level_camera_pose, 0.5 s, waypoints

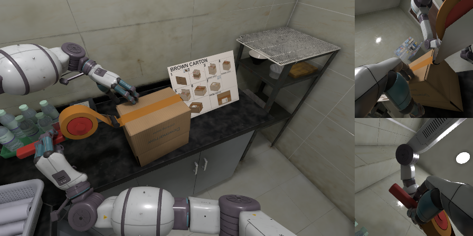R -403 450 337, -46 -1 89, -15 -98 -9, 15, tips 26 39 153, 29 75 154, 5 74 152. L -231 480 580, 41 91 4, -83 36 42, 90, tips 21 -3 153, 30 -113 154, 6 -113 154. Base. Head 6 46. Camera 703, 0 72 70, 100 0 0
R399613334454499589485402491015t500500500i500500500m500500500 L442620395541591504417536542090t500500500i500500500m500500500 B500500500 E500500

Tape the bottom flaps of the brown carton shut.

R398620334454499589478403487000t487531487i501476490m501495498 L442622395538592505416533543075i501511501
